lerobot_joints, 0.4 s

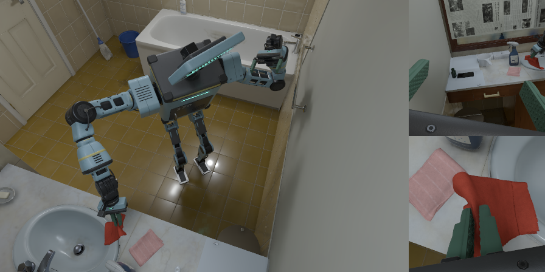R joints -7 125 -2 95 -80 27 38, 545 -565 944, 48 -15 -87, -28 -96 1, 8. L joints 59 60 46 138 -65 78 -1, 296 299 1314, 67 -74 -7, -71 -62 -34, 110. Torso joints 417. Camera 970 -344 2039, -51 25 -82, 44 90 0
{"right_j1.pos": -6.7, "right_j2.pos": 124.9, "right_j3.pos": -1.7, "right_j4.pos": 94.8, "right_j5.pos": -79.9, "right_j6.pos": 27.2, "right_j7.pos": 37.7, "right_grip.pos": 8, "left_j1.pos": 58.8, "left_j2.pos": 59.7, "left_j3.pos": 46.1, "left_j4.pos": 138.3, "left_j5.pos": -65.4, "left_j6.pos": 78.3, "left_j7.pos": -1.5, "left_grip.pos": 100, "t1.pos": 416.6}

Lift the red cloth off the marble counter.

{"right_j1.pos": -2.8, "right_j2.pos": 124.6, "right_j3.pos": -2.1, "right_j4.pos": 95.3, "right_j5.pos": -77.9, "right_j6.pos": 30.5, "right_j7.pos": 35.3, "right_grip.pos": 4, "left_j1.pos": 58.8, "left_j2.pos": 59.8, "left_j3.pos": 46.1, "left_j4.pos": 138.3, "left_j5.pos": -65.4, "left_j6.pos": 78.3, "left_j7.pos": -1.4, "left_grip.pos": 100, "t1.pos": 416.5}
